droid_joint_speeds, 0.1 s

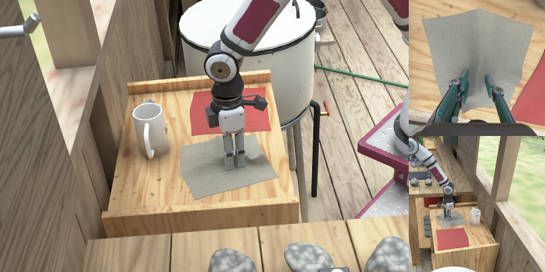R joints 31 30 -18 118 16 34 -27, 637 -318 820, 1 0 -100, -54 -84 0, 34. Torso joints 311. Camera 1289 338 1590, -52 -60 -61, -69 71 -10

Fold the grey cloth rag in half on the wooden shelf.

[0.06, -0.02, 0.06, 0.02, 0.06, -0.01, -0.06, 0.78, 0.000]
